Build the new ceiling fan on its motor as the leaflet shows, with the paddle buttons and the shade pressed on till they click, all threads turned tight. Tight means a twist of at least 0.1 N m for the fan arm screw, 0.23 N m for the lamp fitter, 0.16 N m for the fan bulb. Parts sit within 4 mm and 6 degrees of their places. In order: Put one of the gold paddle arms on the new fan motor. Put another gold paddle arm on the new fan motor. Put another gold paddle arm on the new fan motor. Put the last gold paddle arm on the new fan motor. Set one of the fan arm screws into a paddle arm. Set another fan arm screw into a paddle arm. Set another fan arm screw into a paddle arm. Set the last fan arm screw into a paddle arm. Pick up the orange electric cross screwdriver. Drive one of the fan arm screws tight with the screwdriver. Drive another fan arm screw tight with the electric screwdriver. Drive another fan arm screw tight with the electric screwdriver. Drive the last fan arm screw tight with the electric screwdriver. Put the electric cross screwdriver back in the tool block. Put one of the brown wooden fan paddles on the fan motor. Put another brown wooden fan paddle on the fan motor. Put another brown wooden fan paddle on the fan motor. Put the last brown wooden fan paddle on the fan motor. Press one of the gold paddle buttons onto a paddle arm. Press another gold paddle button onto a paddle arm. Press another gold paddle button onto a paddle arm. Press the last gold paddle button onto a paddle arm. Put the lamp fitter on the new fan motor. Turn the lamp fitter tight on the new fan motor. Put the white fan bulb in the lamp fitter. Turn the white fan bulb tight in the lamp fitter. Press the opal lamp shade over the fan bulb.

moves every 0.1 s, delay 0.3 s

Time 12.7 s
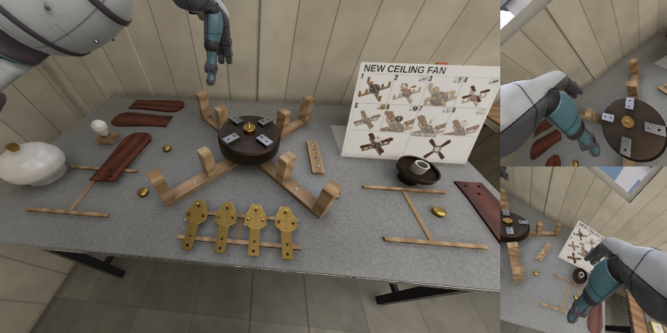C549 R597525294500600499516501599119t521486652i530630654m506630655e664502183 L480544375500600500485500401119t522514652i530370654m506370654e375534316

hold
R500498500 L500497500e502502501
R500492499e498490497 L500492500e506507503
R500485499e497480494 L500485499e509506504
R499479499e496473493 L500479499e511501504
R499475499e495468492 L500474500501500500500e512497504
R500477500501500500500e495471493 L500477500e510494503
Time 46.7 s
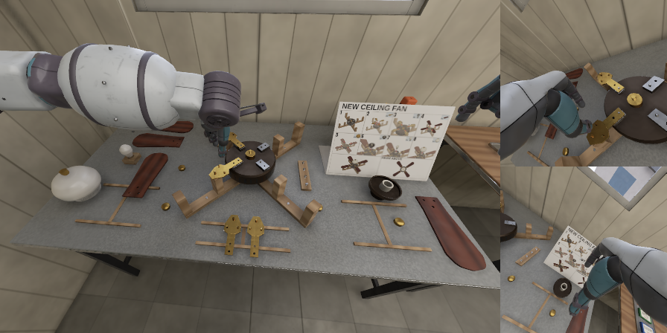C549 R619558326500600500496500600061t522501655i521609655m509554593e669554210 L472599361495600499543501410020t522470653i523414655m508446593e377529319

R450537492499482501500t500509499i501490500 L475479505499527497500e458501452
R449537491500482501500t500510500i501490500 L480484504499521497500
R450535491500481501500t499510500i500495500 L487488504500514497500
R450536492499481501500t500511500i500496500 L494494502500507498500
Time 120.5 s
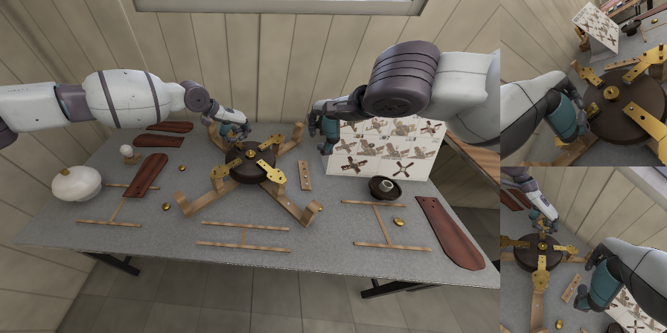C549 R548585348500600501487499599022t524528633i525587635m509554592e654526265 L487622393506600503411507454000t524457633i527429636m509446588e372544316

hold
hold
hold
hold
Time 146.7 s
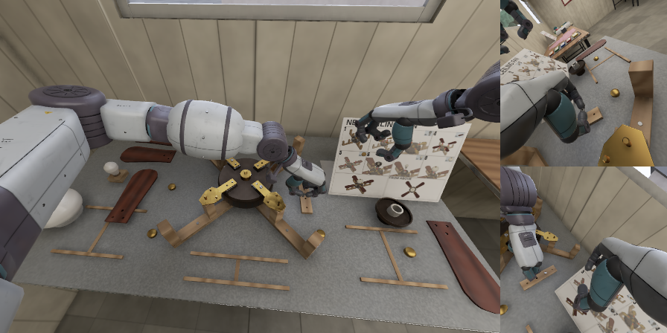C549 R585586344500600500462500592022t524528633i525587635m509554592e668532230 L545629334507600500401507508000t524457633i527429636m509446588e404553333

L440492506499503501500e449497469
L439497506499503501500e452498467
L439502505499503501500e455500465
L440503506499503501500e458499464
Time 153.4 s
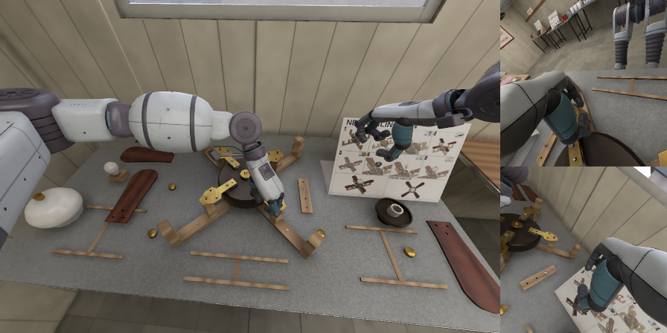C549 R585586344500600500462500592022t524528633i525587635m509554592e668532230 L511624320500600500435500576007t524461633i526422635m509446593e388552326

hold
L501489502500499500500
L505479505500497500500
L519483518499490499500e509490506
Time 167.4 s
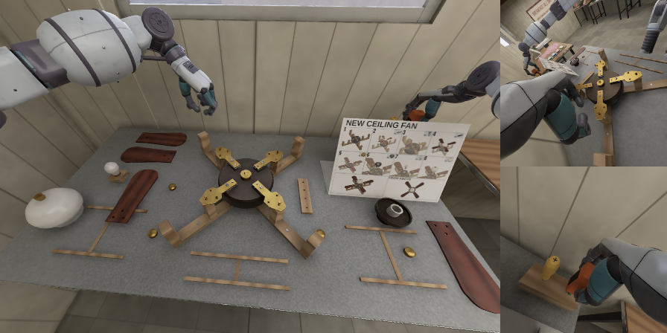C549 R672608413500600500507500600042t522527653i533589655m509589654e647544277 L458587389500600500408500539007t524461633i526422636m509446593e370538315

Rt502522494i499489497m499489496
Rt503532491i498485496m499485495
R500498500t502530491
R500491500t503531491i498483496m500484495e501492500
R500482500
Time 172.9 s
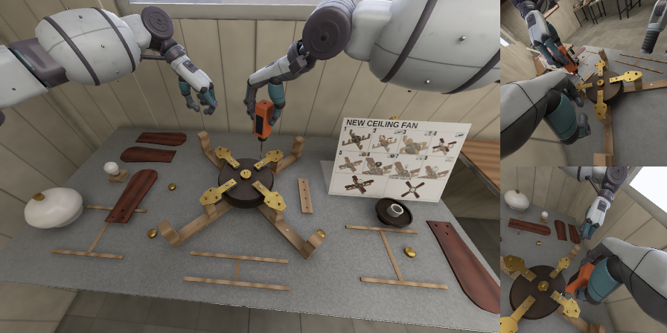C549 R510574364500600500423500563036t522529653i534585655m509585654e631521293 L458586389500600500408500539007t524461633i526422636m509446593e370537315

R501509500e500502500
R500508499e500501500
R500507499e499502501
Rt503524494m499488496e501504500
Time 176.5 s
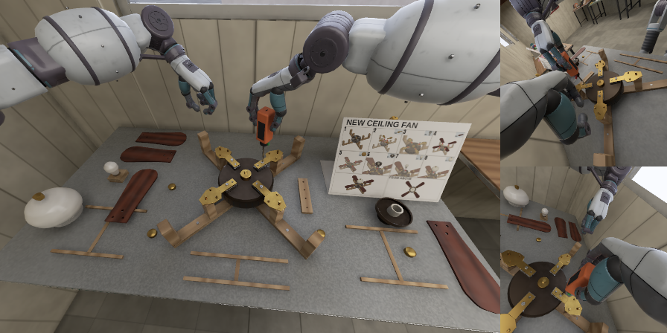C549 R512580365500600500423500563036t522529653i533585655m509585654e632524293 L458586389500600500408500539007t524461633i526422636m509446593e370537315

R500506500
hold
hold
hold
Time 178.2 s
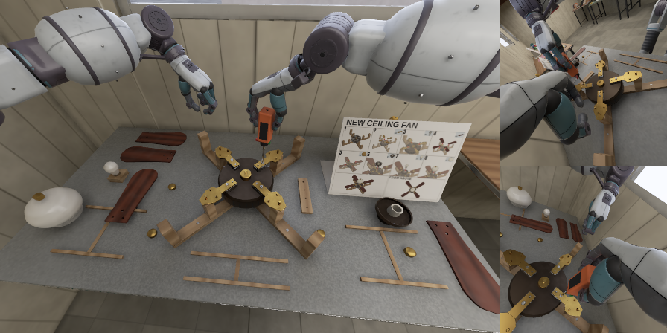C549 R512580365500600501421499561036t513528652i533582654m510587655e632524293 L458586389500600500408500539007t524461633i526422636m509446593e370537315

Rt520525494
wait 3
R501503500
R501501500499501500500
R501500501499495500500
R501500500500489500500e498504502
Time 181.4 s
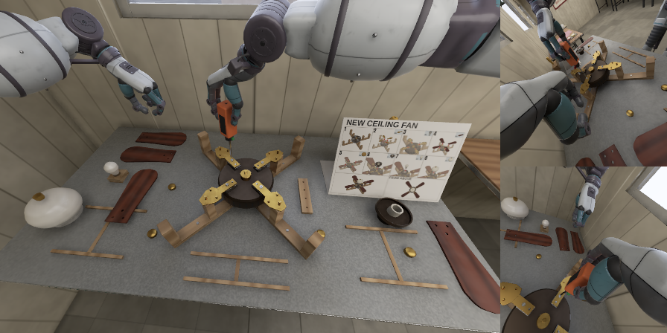C549 R483576367500600500422500563036t525528653i532586655m508584654e610515307 L414586386500600500402500518006t524461633i526422636m509446593e349537293

R500500500
R501503501
R502507501
R501508501
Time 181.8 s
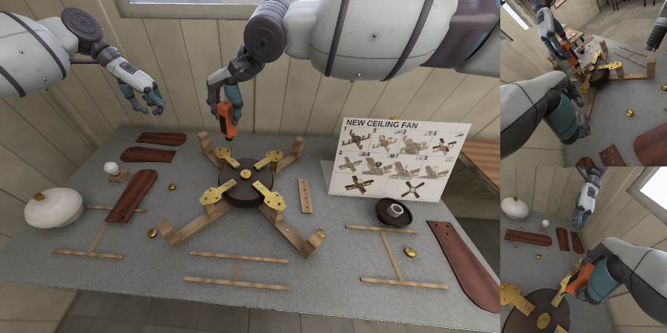C549 R483576367500600500422500563036t522529653i533585655m509585655e610515307 L414586386500600500402500517006t524461633i526422636m509446593e349537293

R500507500
R500505499
R500506499
R500507500
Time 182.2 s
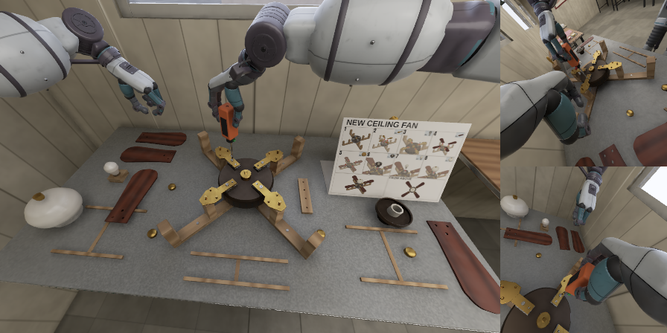C549 R484578368500600500422500563036t522529653i533585655m509585655e610517307 L414586386500600500402500517006t524461633i526422636m509446593e349537293

Rt501525494i499488497m499488496
Rt502526493m499487496
hold
hold
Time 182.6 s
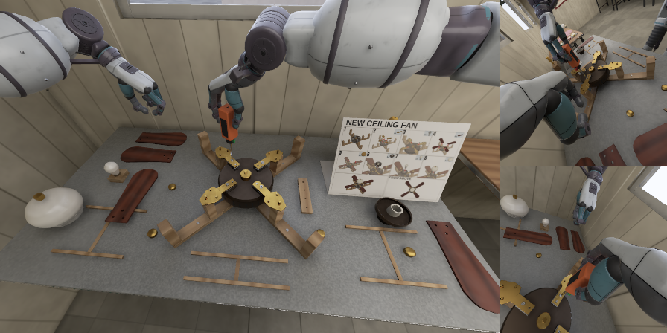C548 R484579368500600501422499563036t521529653i533585654m509585654e610518308 L414586387500600500402500517006t524461633i526422636m509446593e349537293

L500500500
hold
hold
R500506500
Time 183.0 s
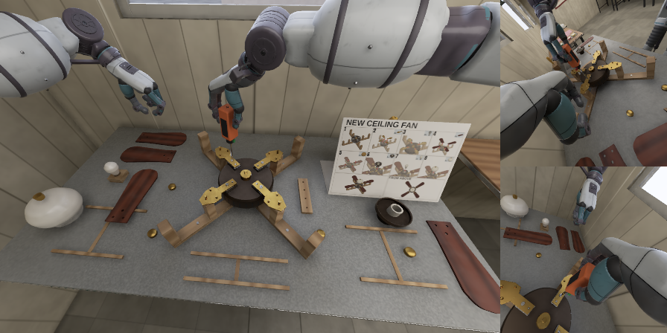C549 R484579368500600500422500563036t521529653i533585654m508585654e610518308 L414586386500600500402500517006t524461633i526422636m509446593e349537293

hold
hold
hold
R500506500
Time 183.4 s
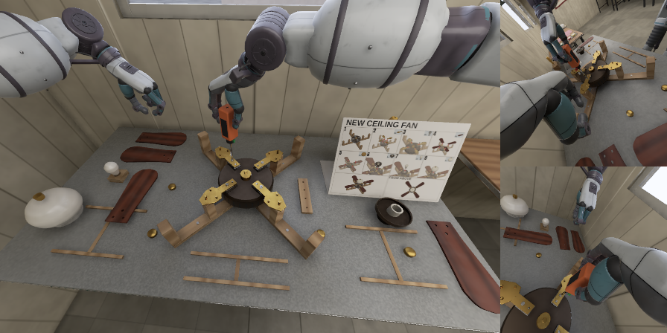C549 R484579368500600500422500563036t521529653i533585654m508585654e610518308 L414586386500600500402500517006t524461633i526422636m509446593e349537293

hold
hold
hold
hold
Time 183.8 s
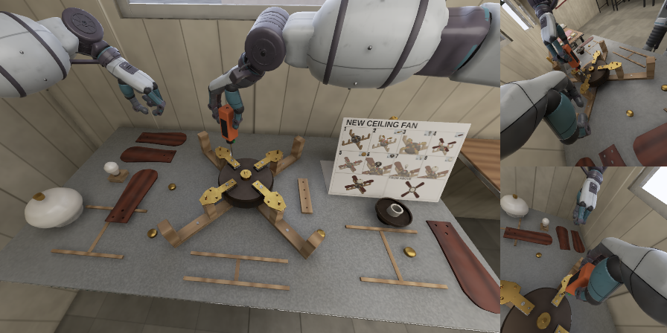C549 R483579368500600500422500563036t521529653i533585654m508585654e610518308 L414586386500600500402500517006t524461633i526422636m509446593e349537293

hold
hold
R501506500
hold
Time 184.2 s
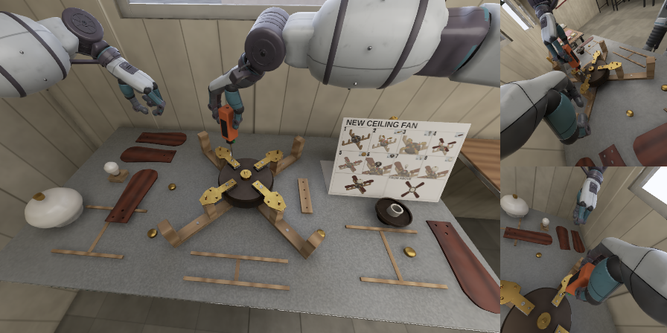C549 R483580368500600500422500563036t521529653i533585654m508585654e610518308 L414586386500600500402500517006t524461633i526422636m509446593e349537293

hold
hold
R500506501
hold
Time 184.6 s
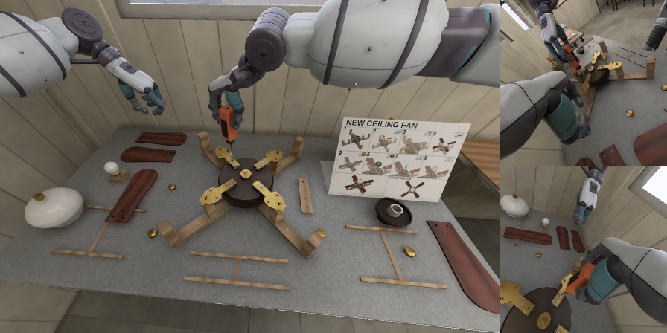C549 R484580368500600500422500563036t521529653i533585654m508585654e610518308 L414586386500600500402500517006t524461633i526422636m509446593e349537293

hold
hold
hold
hold
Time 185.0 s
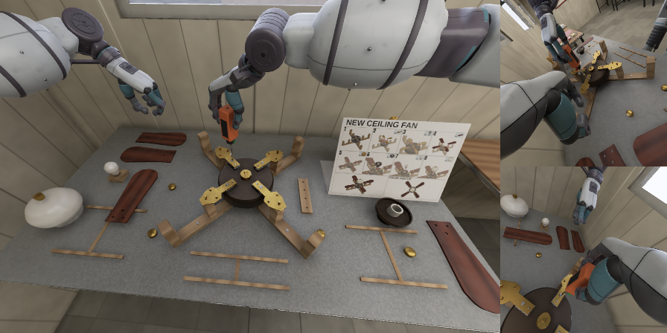C549 R484580368500600500422500563036t521529653i533585654m508585654e610518308 L414586386500600500402500517006t524461633i526422636m509446593e349537293

hold
hold
hold
hold
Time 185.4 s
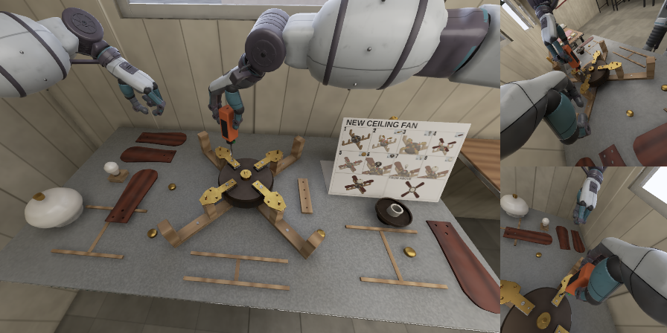C549 R484580368500600500422500563036t521529653i533585654m508585654e610518308 L414586386500600500402500517006t524461633i526422636m509446593e349537293

R500505500
hold
hold
R500505500
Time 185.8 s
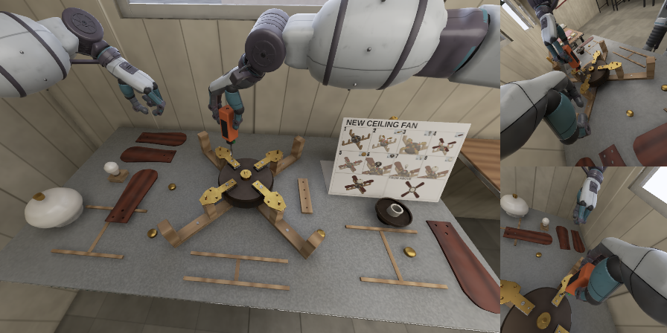C549 R484580368500600500422500563036t521529653i533585654m508585654e610518308 L414586386500600500402500517006t524461633i526422636m509446593e349537293

hold
hold
R500505500
hold
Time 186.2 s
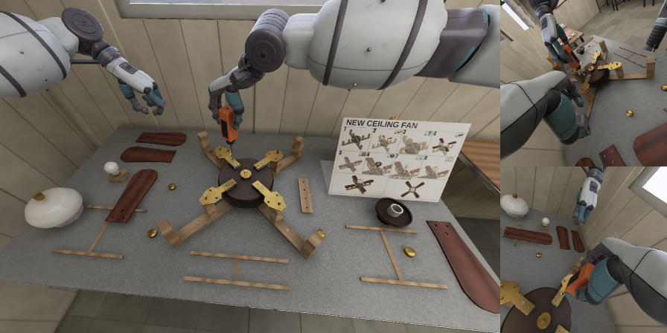C549 R484580368500600500422500563036t521529653i533585654m508585654e610518308 L414586386500600500402500517006t524461633i526422636m509446593e349537293

hold
R500505500
hold
hold
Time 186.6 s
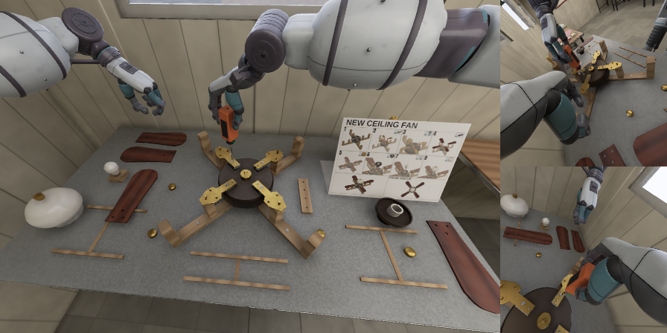C549 R484580368500600500422500563036t521529653i533585654m508585654e610518308 L414586386500600500402500517006t524461633i526422636m509446593e349537293

hold
hold
hold
hold
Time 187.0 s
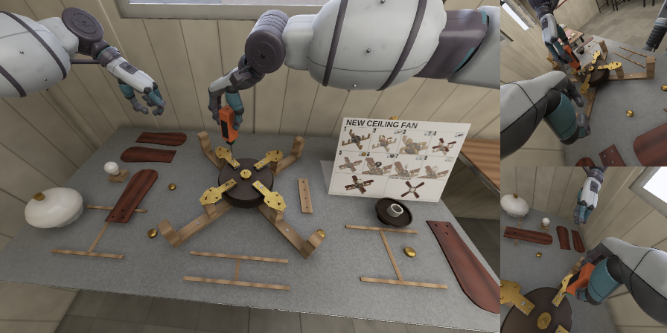C549 R483580368500600500422500562036t520529653i533585654m508586654e610519308 L414586386500600500402500517006t524461633i526422636m509446593e349537293

Rt511526494m499484495
R502505502t515526494i499493498
hold
Rt517525495
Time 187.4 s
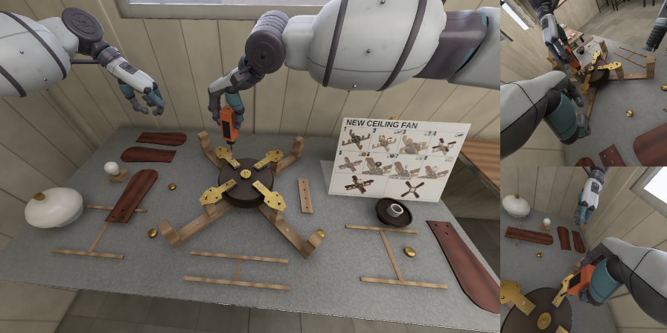C549 R483581367500600501421499562036t512529652i533581654m510588655e610519308 L414586386500600500402500517006t524461633i526422636m509446593e349537293

hold
Rt518525495
hold
Rt519525495i498494499m498484495
hold
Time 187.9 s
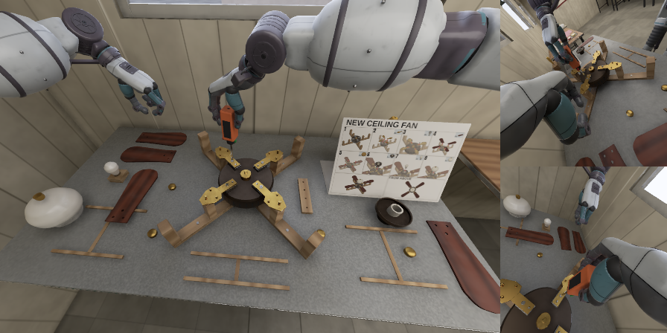C549 R483581368499600501421499561036t513528652i534581654m510588655e611519308 L414586386500600500402500517006t524461633i526422636m509446593e349537293

Rt520525495m497484495
R501503501
R501501501499502499500t520524495
R501501501499496499500m498485495
R501500500500489500500t518523495e500507501
R501500500500485500500
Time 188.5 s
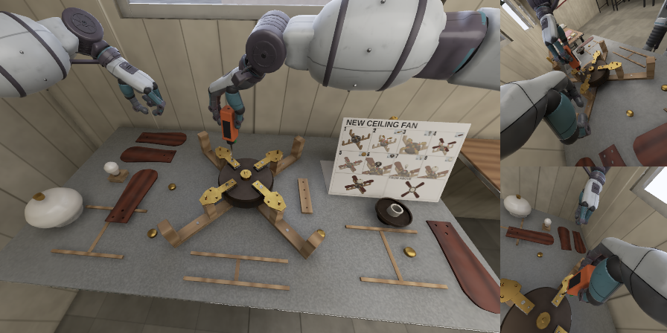C549 R483580368500600501420499561036t514528653i533582654m509587655e611519308 L414586386500600500402500517006t524461633i526422636m509446593e349537293

R500500500500484500500
R500499500500485500500m499488496e497509503
R500499500500487500500
R500498500500490500500t508524494i499490497m500490496
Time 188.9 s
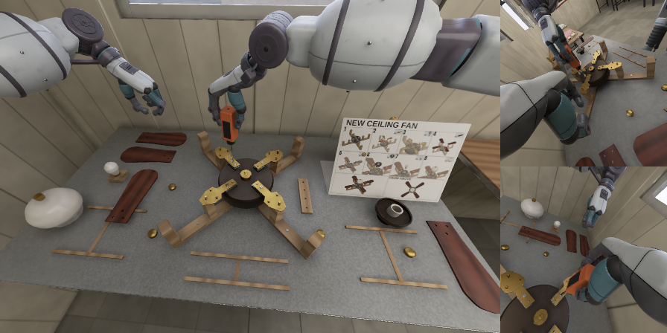C549 R484581368500600500411500546037t520528653i533583655m508586654e611523308 L414587386500600500402500517006t524461633i526422636m509446593e349537293

R500496500500492500500
R500490500t503523494i499488497
R500484497t500523494
R499480486500506500500
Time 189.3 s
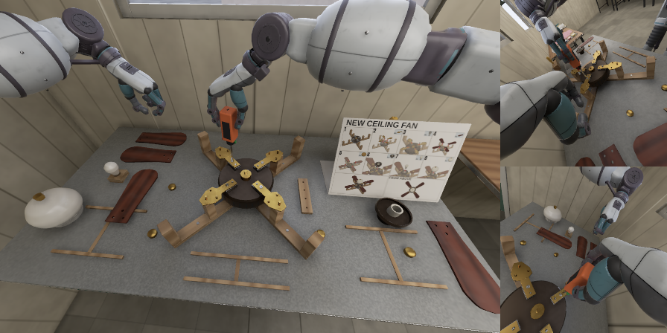C549 R484580368500600500404500526036t528528653i532586655m508583654e609527309 L414587386500600500402500517006t524461633i526422636m509446593e349537293

R498487472499512499500t498523494i500487497e512476490
R496493459500518500500e515469486
R495499452500522500500e514467485
R496502454500520500500t498523494e509472488
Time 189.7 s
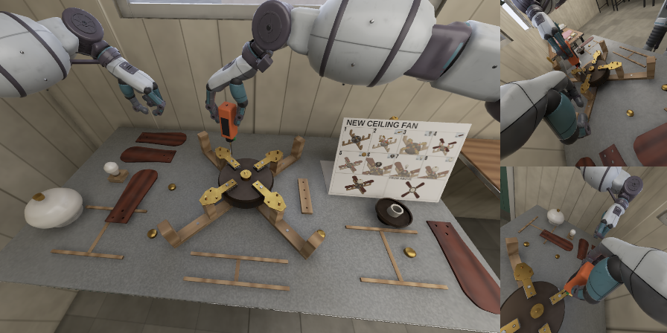C549 R483576365500600500403500526036t530529653i532586655m508583654e610525309 L414587386500600500402500517006t524461633i526422636m509446593e349537292

R497502462499516500500e504483493
R498501474499512500500e502489496
R498501483499508500500t498523494e500491498
R499501491499504500500
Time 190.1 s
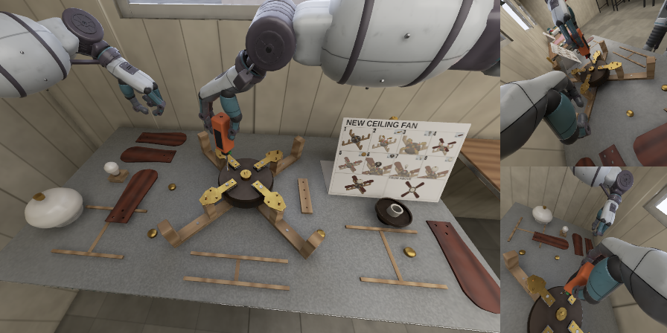C549 R482575347500600501415500552036t528529653i533586655m508583654e615512304 L414586386500600500402500517006t524461633i526422636m509446593e349537293

R499499497t497523494
hold
hold
hold
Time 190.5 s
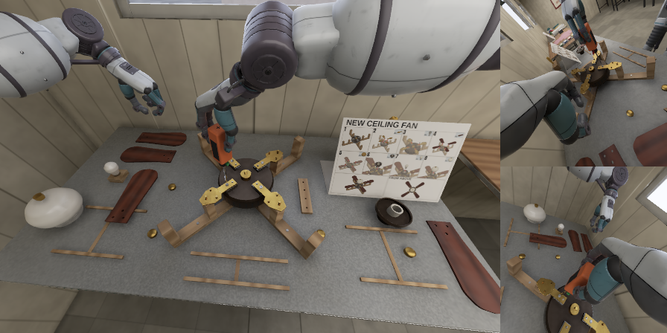C549 R482576339500600500422500563036t526529653i533586655m508584654e615509302 L414587386500600500402500517006t524461633i526422636m509446593e349537293

R500504500
R500509500
R501510500
R501508500t499523494
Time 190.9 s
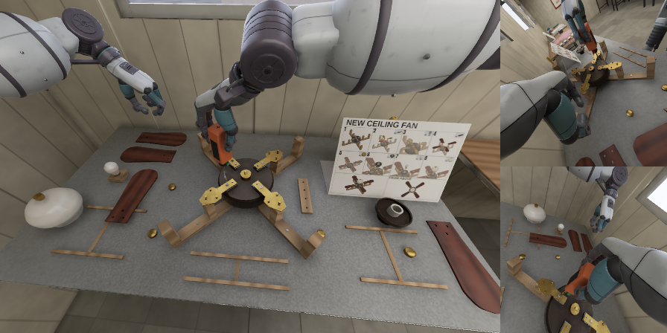C549 R482576339500600499422501563036t524529653i533586655m508585654e615509302 L414586386500600500402500517006t524461633i526422636m509446593e349537293

R500507500
R500508499
R500509500500500500500
Rt499525493m500488496
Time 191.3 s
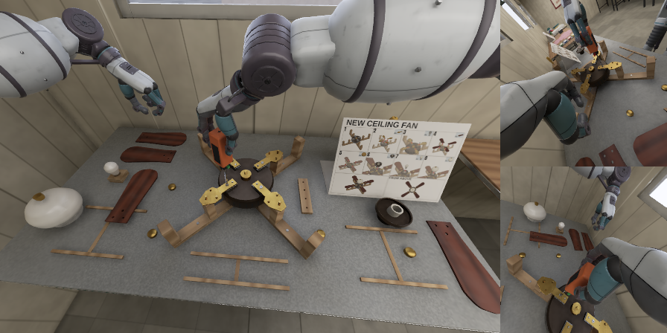C549 R482579339500600499422500563036t524529653i533586655m508585654e615511303 L414587386500600500402500517006t524461633i526422636m509446593e349537293

Rt500526493i499487497m500487496
Rt501527493
Rt502528492m499486495
hold
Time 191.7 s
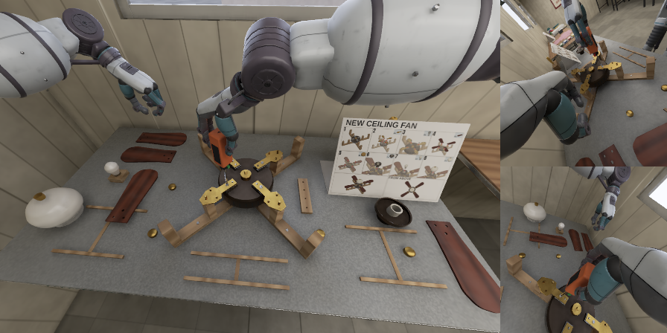C548 R481580339500600500422500563036t522529653i533585654m509585654e615512304 L414586386500600500402500517006t524461633i526422636m509446593e349537293

hold
R501507500
R501507500
hold
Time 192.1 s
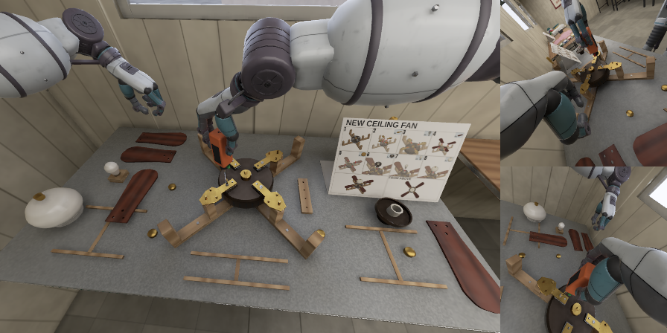C549 R481580339500600500422500563036t521529653i533585654m509586654e615512303 L414586386500600500402500517006t524461633i526422636m509446593e349537293

hold
hold
R501507500
hold
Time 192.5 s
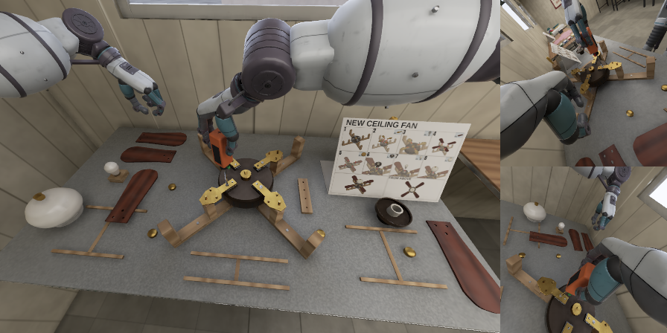C549 R481580339500600500422500563036t521529653i533585654m509586654e615512303 L414586386500600500402500517006t524461633i526422636m509446593e349537293

hold
hold
hold
hold
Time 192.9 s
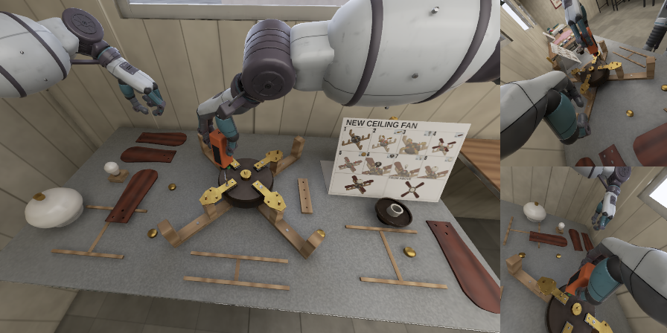C549 R482580339500600500422500563036t521529653i533585654m509586654e616513303 L414586386500600500402500517006t524461633i526422636m509446593e349537293

hold
R500506500
hold
hold
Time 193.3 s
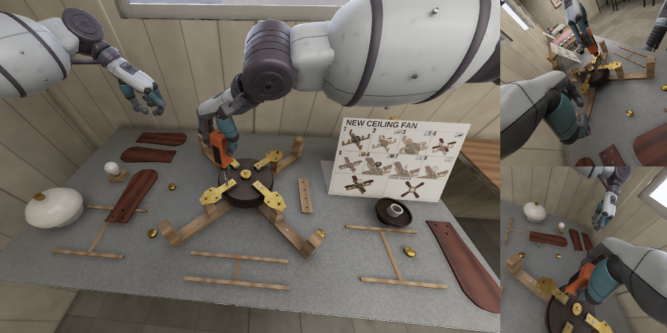C549 R482580339500600500422500563036t521529653i533585654m509586654e616513303 L414586386500600500402500517006t524461633i526422636m509446593e349537293

R501506500
hold
hold
hold
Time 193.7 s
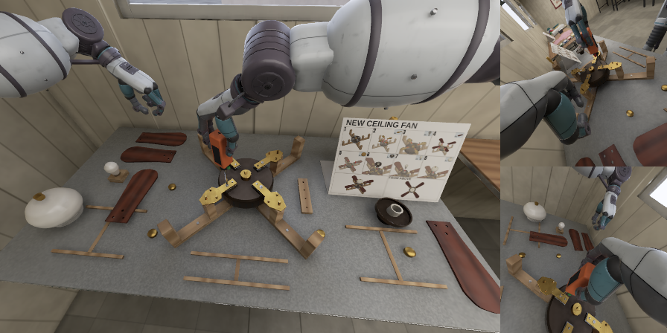C549 R481581339500600500422500563036t521529653i533585654m509586654e615513303 L414586386500600500402500517006t524461633i526422636m509446593e349537293

hold
Rt502527493m499486496
hold
hold
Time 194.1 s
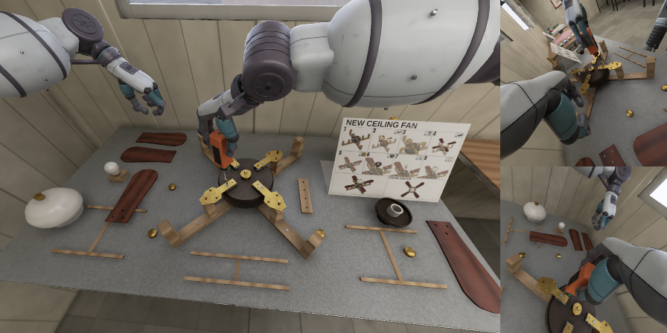C549 R481581339500600500422500563036t521529653i533585654m509586654e616513303 L414586386500600500402500517006t524461633i526422636m509446593e349537293

R501506500
hold
hold
Rt504526494
